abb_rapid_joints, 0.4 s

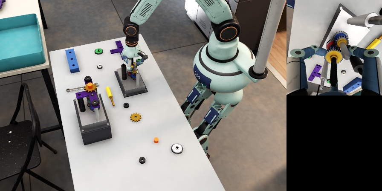R joints 24 25 116 6 32 -18, 385 -182 92, 0 0 -100, 98 -19 0, 40, tips 0 -29 131, 24 14 132, -24 13 131. Torso joints 275. Base. Camera 899 843 1147, -33 -58 -75, -87 49 1
MoveAbsJ [24.2,25.1,115.5,6.0,32.1,-18.0], vmax, fine, tool0;
g_MoveTo 40.2;
Set_thumb [0.0,-29.2,131.4];
Set_index [24.0,13.8,131.5];
Set_middle [-24.0,13.4,131.4];
Set_torso [274.8];
Set_base [0.0,0.0,0.0];

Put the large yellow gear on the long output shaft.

MoveAbsJ [24.2,25.0,115.5,6.0,32.3,-18.0], vmax, fine, tool0;
g_MoveTo 49.9;
Set_thumb [0.0,-33.8,132.4];
Set_index [28.4,15.9,133.7];
Set_middle [-28.5,15.7,133.5];
Set_base [-0.1,0.0,0.0];
